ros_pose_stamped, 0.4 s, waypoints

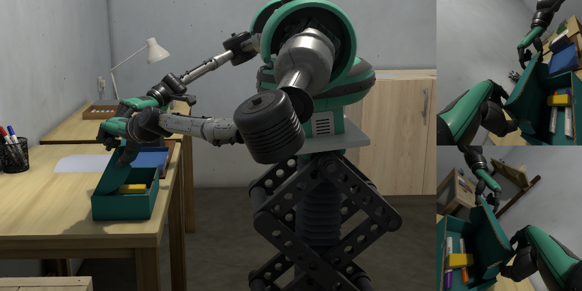R 486 -97 162, 43 31 -84, 50 70 52, 26, tips 14 18 124, 15 75 125, 7 44 74, -10 40 66, -21 39 60. L 481 83 163, 43 -32 -84, -52 68 -52, 26, tips 14 -19 124, 15 -76 126, 6 -43 74, -10 -40 66, -21 -39 60. Base. Camera 223 1298 520, 1 -96 -27, -100 0 -2
right_pose: {position: {x: 0.4858, y: -0.0970, z: 0.1616}, orientation: {x: 0.314, y: 0.907, z: 0.228, w: 0.160}}
right_gripper: {position: 0.0263}
right_thumb: {thumb_x: 0.0144, thumb_y: 0.0180, thumb_z: 0.1243}
right_index: {index_x: 0.0153, index_y: 0.0751, index_z: 0.1250}
right_middle: {middle_x: 0.0065, middle_y: 0.0436, middle_z: 0.0745}
right_ring: {ring_x: -0.0101, ring_y: 0.0402, ring_z: 0.0658}
right_little: {little_x: -0.0214, little_y: 0.0391, little_z: 0.0595}
left_pose: {position: {x: 0.4810, y: 0.0832, z: 0.1630}, orientation: {x: -0.325, y: 0.904, z: -0.232, w: 0.155}}
left_gripper: {position: 0.0257}
left_thumb: {thumb_x: 0.0141, thumb_y: -0.0190, thumb_z: 0.1236}
left_index: {index_x: 0.0147, index_y: -0.0760, index_z: 0.1258}
left_middle: {middle_x: 0.0062, middle_y: -0.0434, middle_z: 0.0742}
left_ring: {ring_x: -0.0098, ring_y: -0.0400, ring_z: 0.0661}
left_little: {little_x: -0.0213, little_y: -0.0391, little_z: 0.0596}
base: {forward: 0.0000, left: 0.0000, turn_left: 0.000}

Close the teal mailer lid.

right_pose: {position: {x: 0.4698, y: -0.0970, z: 0.1296}, orientation: {x: 0.337, y: 0.912, z: 0.179, w: 0.153}}
right_gripper: {position: 0.0243}
right_thumb: {thumb_x: 0.0189, thumb_y: 0.0206, thumb_z: 0.1247}
right_index: {index_x: 0.0154, index_y: 0.0751, index_z: 0.1251}
right_middle: {middle_x: 0.0065, middle_y: 0.0436, middle_z: 0.0746}
right_ring: {ring_x: -0.0104, ring_y: 0.0410, ring_z: 0.0653}
right_little: {little_x: -0.0211, little_y: 0.0390, little_z: 0.0598}
left_pose: {position: {x: 0.4660, y: 0.0832, z: 0.1330}, orientation: {x: -0.351, y: 0.906, z: -0.184, w: 0.149}}
left_gripper: {position: 0.0243}
left_thumb: {thumb_x: 0.0179, thumb_y: -0.0201, thumb_z: 0.1246}
left_index: {index_x: 0.0150, index_y: -0.0757, index_z: 0.1255}
left_middle: {middle_x: 0.0061, middle_y: -0.0437, middle_z: 0.0740}
left_ring: {ring_x: -0.0101, ring_y: -0.0402, ring_z: 0.0655}
left_little: {little_x: -0.0213, little_y: -0.0392, little_z: 0.0591}
base: {forward: -0.0001, left: -0.0004, turn_left: 0.000}
